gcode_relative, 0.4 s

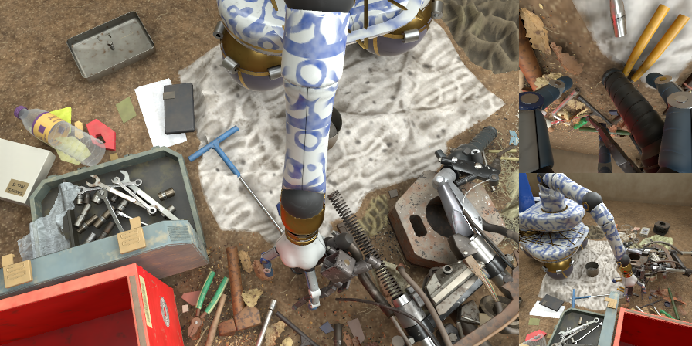R 615 -242 50, 34 -9 -94, 42 91 6, 118, tips 0 -61 147, 62 36 146, -59 32 146. Camera 751 -336 991, -37 8 -93, 29 96 -3

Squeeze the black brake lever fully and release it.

G91 G1 X-2.1 Y6.3 Z-1.9 A0.0 B0.0 C0.0 S74.4
M100 (thumb) 0.0 17.2 -0.1
M100 (index) -28.6 -16.5 2.1
M100 (middle) 26.2 -15.6 -0.8
